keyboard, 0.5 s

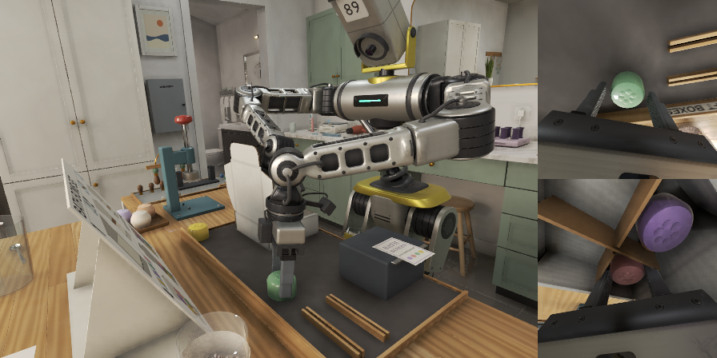R -56 317 800, -37 93 7, -20 0 -98, 53. L 3 321 508, -10 99 -2, 15 0 -99, 68. Base. Camera 363, -2 25 97, 100 6 0

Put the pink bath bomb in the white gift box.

R> z15 L> x12
